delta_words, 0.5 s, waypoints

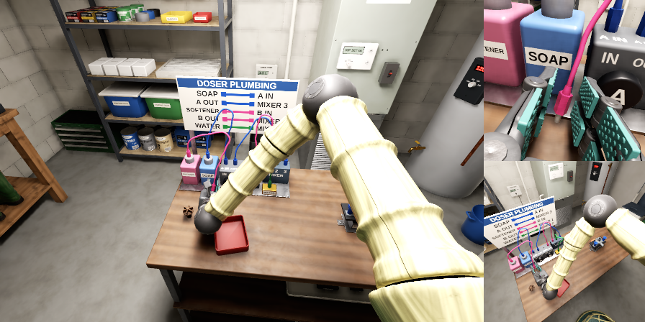R -118 676 667, -6 32 94, 98 20 -1, 28. Camera 729, 0 63 78, 100 0 0

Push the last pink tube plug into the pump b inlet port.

R left 1 down 6 away 15 tipaway 0
